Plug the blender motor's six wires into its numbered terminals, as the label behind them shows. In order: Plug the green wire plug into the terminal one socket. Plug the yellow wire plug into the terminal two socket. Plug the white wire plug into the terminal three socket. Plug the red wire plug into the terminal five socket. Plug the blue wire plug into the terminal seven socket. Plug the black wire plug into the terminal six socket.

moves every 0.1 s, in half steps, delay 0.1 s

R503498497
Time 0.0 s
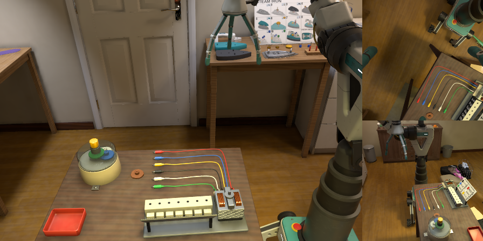C534 R540598489500600500495500400175t500404700i583548700m417548700e603520552

R499494520498506504500t500506500i495497500m505497500
R494490555495514510500t500512500i490494500m510494500
R492488586490520513500t500512500i490494500m510494500
R493490599489522515500t500511500i491495500m509495500e564576577
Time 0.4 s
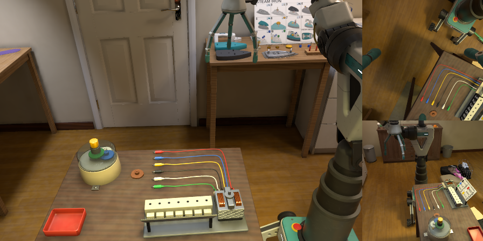C534 R538597496496600497489497401157t500415700i574542700m426542700e608524558

R496494578492518512500t500511500i490495500m510495500
R498498544t500511500i490495500m510495500
R500498513500504503500t500511500i491495500m509495500
Rt500511500i491494500m509494500
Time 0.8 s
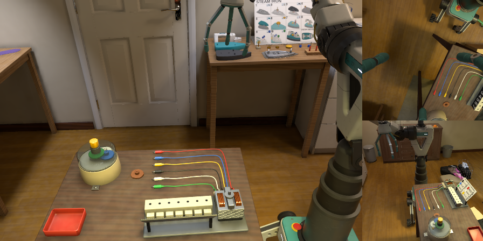C534 R537596507490599493482492402133t500428700i563537700m437537700e614532565

R502496493t500510500i491494500m509494500
Rt500506500i492495500m508495500
Rt500500499i500500499m500500499
Rt500501500i499499500m501499500
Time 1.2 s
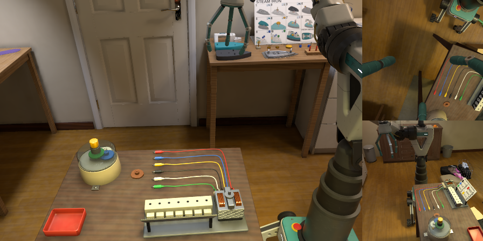C534 R537596506490599494481492402110t500438700i553530700m447530700e614532565

R502498499t500516499i482490499m518490499
R501500504t500507500i491495500m509495500
R500502513497502503500t500497500i503502500m497502500
R498504523495504504500
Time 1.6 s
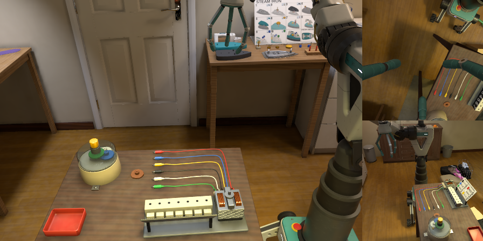C534 R537597507490599494481492402093t500445699i545526699m455526699e615533565

R496508532494506508500e528538526
R492512543492506509500e535542528
R491518550491506511500e540554534
R490526556489506512500e541568539
